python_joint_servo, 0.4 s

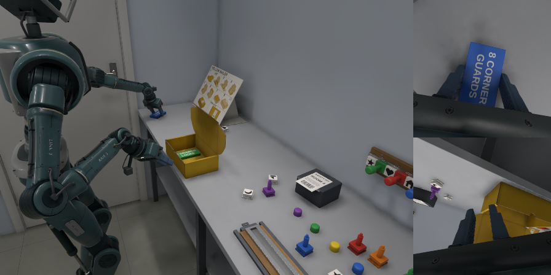R joints -19 43 -22 138 -4 -61 13, 370 -217 897, 75 7 -66, -43 81 -40, 24. L joints 44 45 -49 40 49 -46 -144, 562 572 777, 36 29 -89, 63 -78 0, 57. Torso joints 457. Base. Camera 108 -1113 1456, 38 81 -44, 90 -43 0
right.servo_j([-0.328, 0.743, -0.389, 2.404, -0.072, -1.071, 0.224])
right.gripper.move(0.024)
left.servo_j([0.763, 0.778, -0.851, 0.695, 0.850, -0.805, -2.508])
left.gripper.move(0.057)
torso.move(0.457)
base.move(0.000, 0.000, 0.000)

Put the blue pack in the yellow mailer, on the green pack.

right.servo_j([-0.328, 0.743, -0.389, 2.404, -0.072, -1.070, 0.224])
left.servo_j([0.730, 0.920, -0.837, 0.982, 0.836, -0.949, -2.385])
left.gripper.move(0.054)
